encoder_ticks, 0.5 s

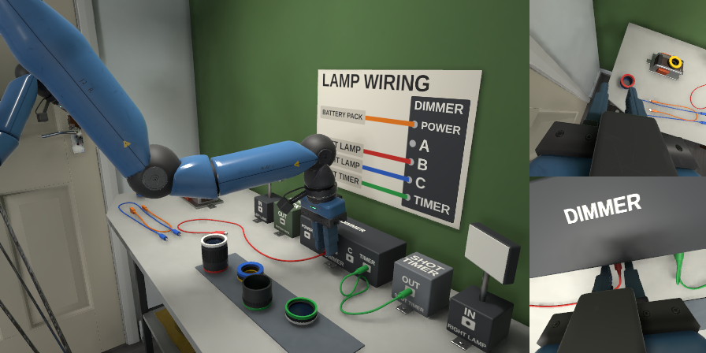R joints 37 23 75 2 -90 -17, 507 -526 53, 14 -5 -99, -35 -94 0, 23. L joints 29 0 137 28 -98 -26, 483 317 276, 70 -14 -70, -20 -98 0, 30. Torso joints 721. Base. Camera -183 -865 448, 77 57 -29, 59 -81 -2
2470,2310,2901,2075,1026,1859,23,2372,2050,3611,2364,930,1752,30,721,0,0,2048

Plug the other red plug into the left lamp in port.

2390,2222,3070,2053,968,2008,28,2373,2050,3610,2365,929,1752,30,721,0,0,2048
